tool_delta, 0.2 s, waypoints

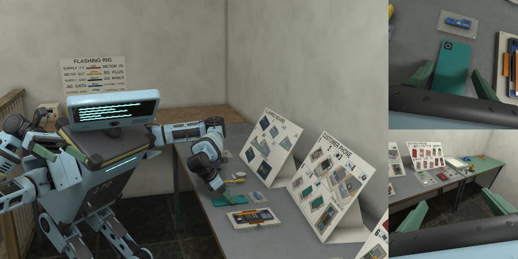R -363 369 971, 82 30 -48, -38 -35 -86, 110. L 128 713 1388, 60 79 13, 20 1 -98, 78. Base. Camera 1540, -1 29 96, 100 3 0

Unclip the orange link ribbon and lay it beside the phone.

R500500500 L518527486500500501463 B500500500
